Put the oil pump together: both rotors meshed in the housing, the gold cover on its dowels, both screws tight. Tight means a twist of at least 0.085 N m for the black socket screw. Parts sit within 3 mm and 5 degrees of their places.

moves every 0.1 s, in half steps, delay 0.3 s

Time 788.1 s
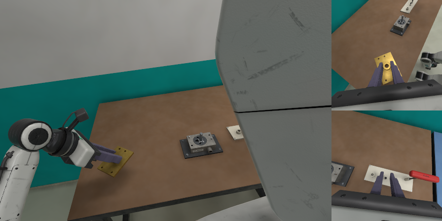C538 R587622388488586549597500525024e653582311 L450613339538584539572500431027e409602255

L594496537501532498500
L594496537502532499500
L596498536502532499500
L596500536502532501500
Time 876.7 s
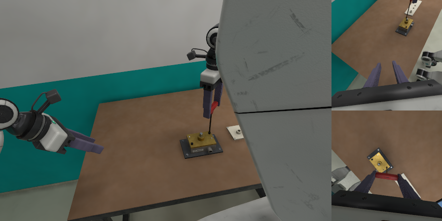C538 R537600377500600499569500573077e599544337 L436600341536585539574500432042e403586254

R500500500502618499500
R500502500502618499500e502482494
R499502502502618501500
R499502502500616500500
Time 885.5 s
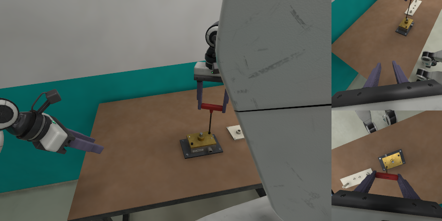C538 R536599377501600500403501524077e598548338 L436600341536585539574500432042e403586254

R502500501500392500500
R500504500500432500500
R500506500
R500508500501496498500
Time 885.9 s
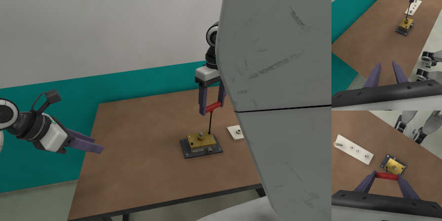C538 R536599377500600500419500441077e598549338 L436600341536585539574500432042e403586254

R500508500
R500506500500500500500
hold
hold
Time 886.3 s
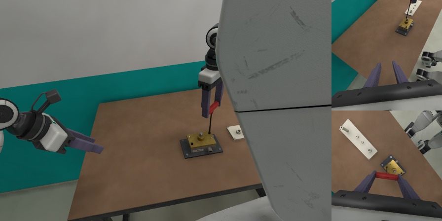C538 R536600377501600501433501426077e598550339 L436600341536585539574500432042e403586254

hold
R500502500500550500500
R499502502500600500500
R499502502500616500500
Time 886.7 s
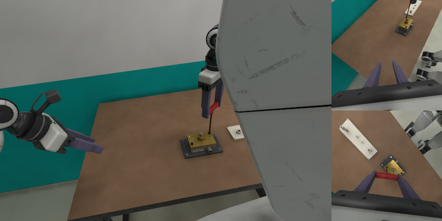C538 R536600377500600500433501426077e599551339 L436600341536585539574500432042e403586254

R499502502500616500500
R500502500500618500500e501486496
R500502500500618500500
R500502500502618501500
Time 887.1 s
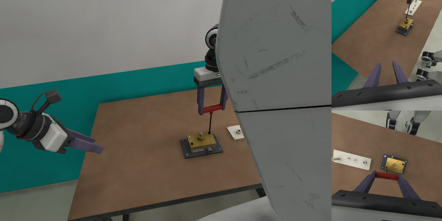C538 R536600377501600500401501487077e598550339 L436600341536585539574500432042e403586254

R499500502500618500500
R501500502499618502500
R500502500502618501500
R500502500502618501500
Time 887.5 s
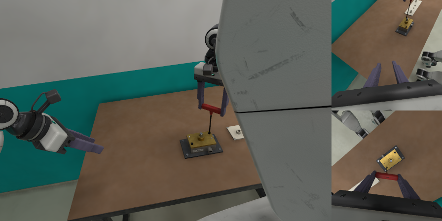C538 R536600377501600500428501569077e598548338 L436600341536585539574500432042e403586254

R500502500502618501500
R500502500502618501500
R499502502502618501500
R499502502500618500500
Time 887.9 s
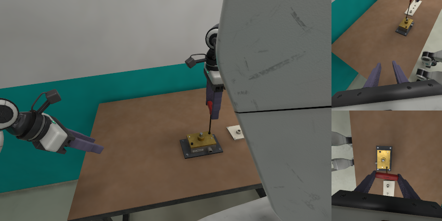C538 R536600377501600499508501600077e598547338 L436600341536585539574500432042e403586254

R499500502502618501500e505486495
R500500500502618501500
R500502500502618501500
R499502502502618501500
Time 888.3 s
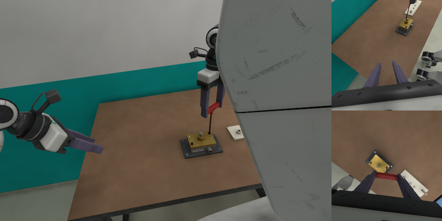C538 R536601377500600499583501556077e598545337 L437600341536585539574500432042e403586254

R499502502502618501500
R499500502500618500500
R499500502501618498500e498482491
R500500500502618499500
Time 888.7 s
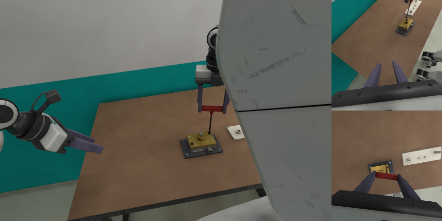C538 R536601377499600499598500481077e599543337 L436600341536585539574500432042e403586254

R500500500502608499500
R499494502500560500500
R499486502500502500500
R500486500501446498500
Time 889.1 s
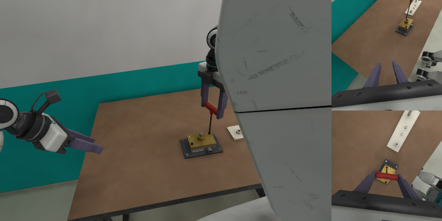C538 R536601376500600501538501407077e599540335 L436600341536585539574500432042e403586254

R501494498502404499500
R500502500500386500500
R502502501500384500500
R502500501500384500500
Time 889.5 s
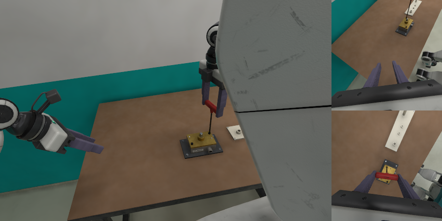C538 R536599377500600500548500412077e599539335 L436600341536585539574500432042e403586254

R500500500500384500500
R499500502500384500500
R500500500500384500500e497506503
R500500500500384500500
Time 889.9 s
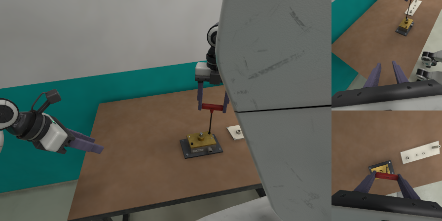C538 R536599377500600500598500482077e599542336 L436600341536585539574500432042e403586254

R500498500500384500500
R499500502500384500500
R499500502500384500500
R500500500498384499500
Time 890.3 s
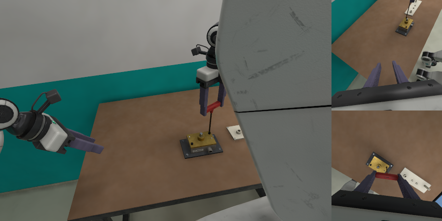C538 R536599377500600500577500564077e599544337 L436600341536585539574500432042e403586254

R500500500500384500500
R500500500500384500500
R500500500500384500500
R498500499500384500500e498498499
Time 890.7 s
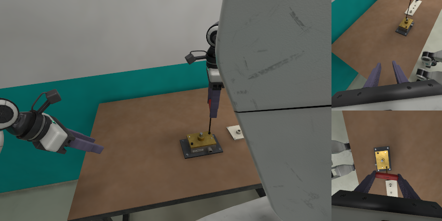C538 R536599377500600499500501600077e598546338 L436600341536585539574500432042e403586254

R498500499501382498500
R498500499501382498500
R500500500500384500500
R500500500500384500500
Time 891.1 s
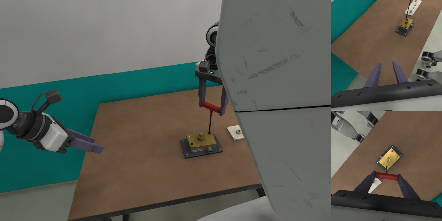C538 R536599377500600500423501564077e598548338 L436600341536585539574500432042e403586254

R501500498500384500500
R501500498500384500500
R500500500500392500500
R500502500500432500500
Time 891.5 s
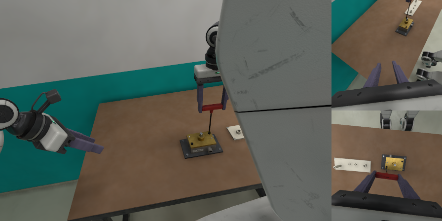C538 R536599377500600501402501481077e598549338 L437600341536585539574500432042e403586254

R500506500
R500508500
R500508500500500500500
R500506500
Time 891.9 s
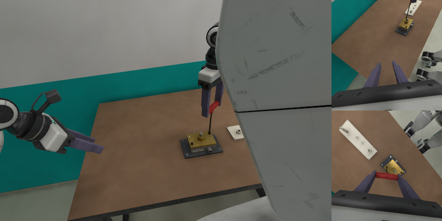C538 R536599377500600500432500426077e598550339 L436600341536585539574500432042e403586254

hold
hold
R500502500500546500500
R499502502500594500500
R499502502500612500500
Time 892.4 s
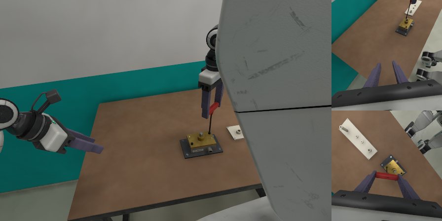C538 R536601377500600501432500426077e599551339 L436600341536585539574500432042e403586254

R499500502500612500500
R499500502500612500500e501488496
R500502500500612500500
R500502500502612501500
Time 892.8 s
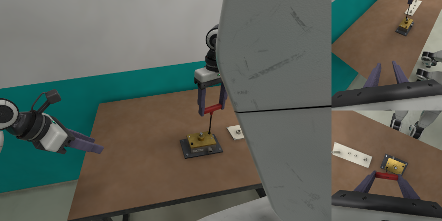C538 R536601377500600500407501463077e598551339 L436600341536585539574500432042e403586254

R500502500502612501500
R501502502499612502500
R499500502499612502500
R499500502502614501500
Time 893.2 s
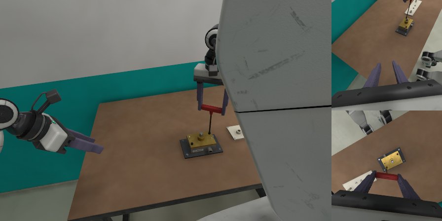C538 R536601377501600500416501555077e598549338 L436600341536585539574500432042e403586254

R500500500502614501500
R500502500502612501500
R500502500502612501500e505490497
R499500502502612501500
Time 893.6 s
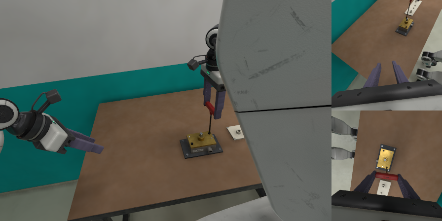C538 R536601377501600499486501599077e598548338 L437600341536585539574500432042e403586254

R499500502502612501500
R499500502502612501500
R500500500502612501500
R500502500502612501500e505484495
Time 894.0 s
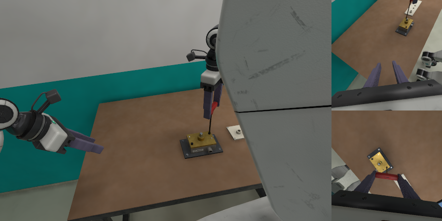C538 R537601377500600499565501576077e599546337 L436600341536585539574500432042e403586254

R499502502502614501500
R499500502500614500500
R499500502501612498500
R500500500502612499500
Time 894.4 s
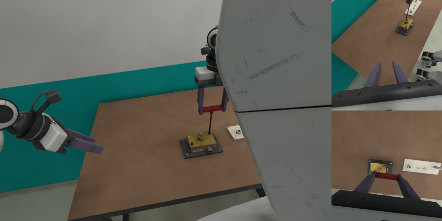C538 R537601377499600499600501501077e600544337 L437600341536585539574500432042e403586254

R500500500502612499500
R499500502500612500500
R499500502500608500500
R500500500501590498500
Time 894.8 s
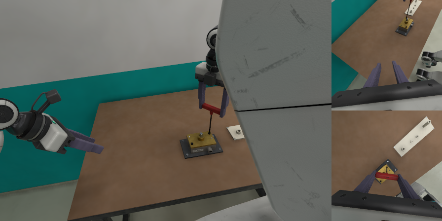C538 R536601377500600499574500433077e599541336 L436600341536585539574500432042e403586254

R500500500501568498500
R500500500500546500500
R500500500500530500500
R500500500500516500500
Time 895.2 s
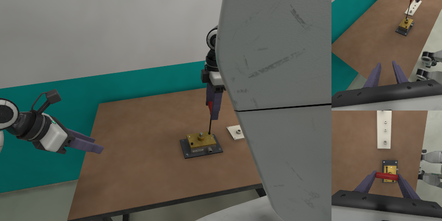C538 R536601377500600500502500400077e599539335 L436600341536585539574500432042e403586254

R500500500500508500500
hold
hold
R500494500500494500500
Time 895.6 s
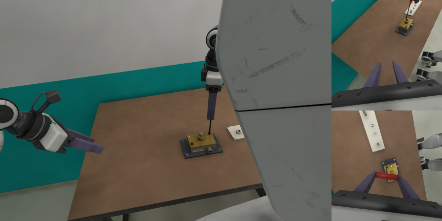C538 R536601377500600500471500404077e599538335 L436600341536585539574500432042e403586254

R500486500500480500500e497490495
R500486500500448500500
R501492498502418499500
R500502500502406501500
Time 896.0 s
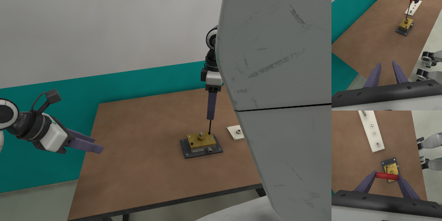C538 R536601377500600500472500404077e599538335 L436600341536585539574500432042e403586254

R500502500500404500500
R500500500500404500500
R500500500500410500500
R502502501500444500500
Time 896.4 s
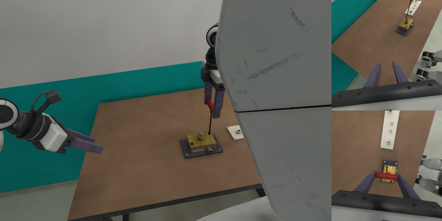C538 R536599377500600501524501403077e599539335 L436600341536585539574500432042e403586254

R501506498
R500508500500498500500
R500510500
hold
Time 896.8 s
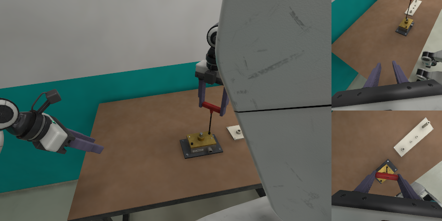C538 R536599377499600500575501434077e599541336 L436600341536585539574500432042e403586254

hold
hold
R500500500500528500500
R500500500500556500500
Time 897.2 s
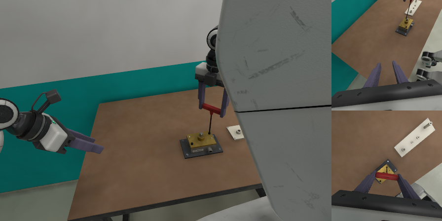C538 R536601376499600500576500435077e599542336 L436600341536585539574500432042e403586254

R500502500500568500500
R500502500500570500500
R500502500500562500500
R500502500500552500500
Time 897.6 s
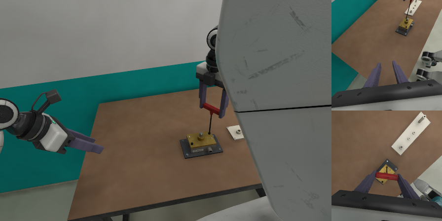C538 R536601376499600500561500421077e599541336 L436600341536585539574500432042e403586254

R500502500500540500500
R500502500500530500500
hold
hold
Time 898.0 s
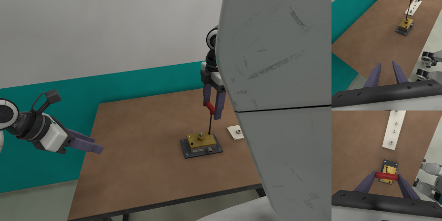C538 R536601377500600500522500402077e599540335 L436600341536585539574500432042e403586254

hold
R500500500500496500500
R500496500500488500500
R502484501502488501500
